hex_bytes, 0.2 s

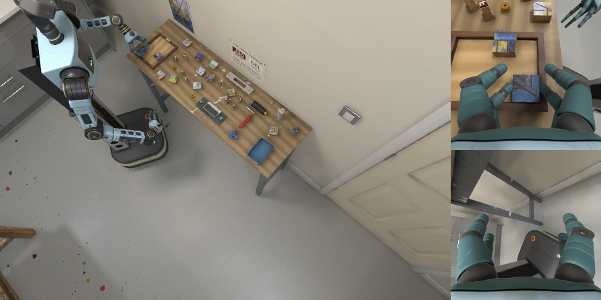R -510 1632 777, 8 54 84, 53 69 -49, 112, tips 19 -66 131, 19 66 131, -19 66 131, -19 -66 131. L -602 1457 1169, 52 70 -48, -68 0 -74, 57, tips 19 36 131, 19 -37 131, -19 -29 132, -19 30 132. Base. Camera 2324, -5 95 32, 100 5 0

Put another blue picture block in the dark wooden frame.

8008008008008008000008008008008008008008008008008008008007F08088028008008007C5800800800800800800800800800800800800800800800
